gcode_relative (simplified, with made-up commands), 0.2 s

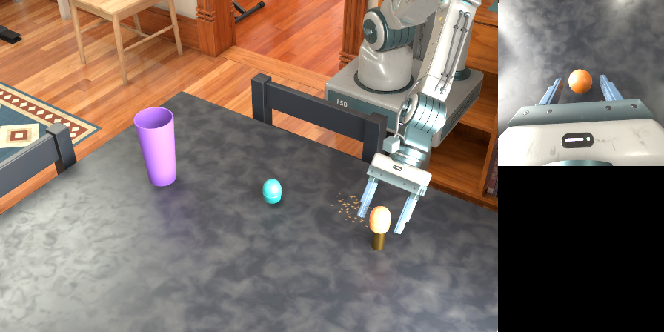R 645 291 75, 64 -1 -77, -3 -100 -1, 72. Camera 1557 680 985, -62 -48 -62, -59 80 -4

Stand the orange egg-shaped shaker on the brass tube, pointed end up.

G91 G1 X-4.1 Y0.2 Z5.7
